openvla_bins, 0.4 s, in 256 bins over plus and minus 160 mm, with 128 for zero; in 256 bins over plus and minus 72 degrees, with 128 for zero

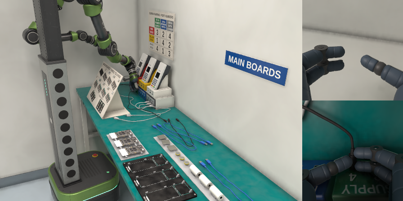R -130 -70 2132, 5 91 40, -48 -33 82, 2, tips 0 -9 128, 12 10 131, -12 10 130. L -320 -503 2134, 81 -38 44, 15 87 47, 23, tips 0 20 130, 12 -20 130, -12 -19 130. Base. Camera 1557, 0 -93 -38

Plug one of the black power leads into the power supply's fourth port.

128 128 128 128 128 128 11 128 117 133 128 138 133 128 138 132 128 128 128 128 128 128 46 128 128 128 128 128 128 128 128 128 128 128 128
